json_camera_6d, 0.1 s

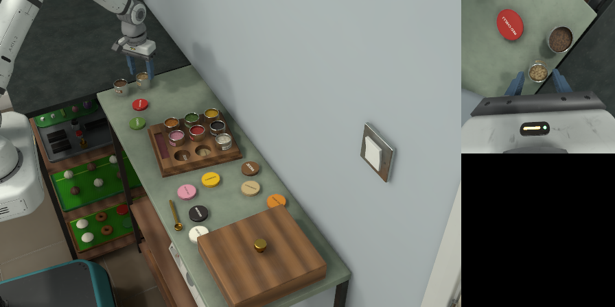R -286 -261 1945, 4 72 69, -89 -29 36, 58. Base. Camera 1186, -4 -73 -68
{"arm": {"position": [-0.286, -0.261, 1.945], "rotation": [-0.462, 0.625, -0.629, -0.886, -0.291, 0.362], "gripper": 0.058}, "base": [0.000, 0.000, 0.000]}

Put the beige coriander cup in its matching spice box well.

{"arm": {"position": [-0.285, -0.250, 1.956], "rotation": [-0.462, 0.625, -0.629, -0.886, -0.291, 0.362], "gripper": 0.058}, "base": [0.000, 0.000, 0.000]}
